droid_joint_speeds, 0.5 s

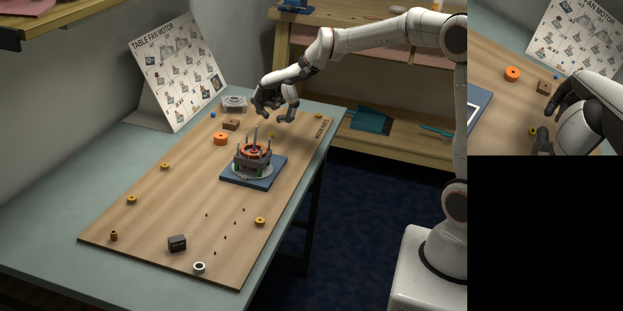R joints 33 12 102 18 41 -51, 621 -263 70, 1 5 -100, 98 -17 0, 11, tips 25 44 155, 25 90 157, 9 62 105, -14 57 94, -30 55 84. Torso joints 335. Base. Camera 213 1103 766, 31 -81 -50, -92 -38 4

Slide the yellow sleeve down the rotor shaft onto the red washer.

[0.00, 0.02, 0.04, 0.06, -0.06, -0.03, 0.92, 0.000, 0.000, 0.000, 0.000, 0.000, 0.000, 0.000, 0.000, 0.000, 0.000, 0.000, 0.000, 0.000, 0.000, 0.000, 0.000, 0.000, 0.000, 0.000]
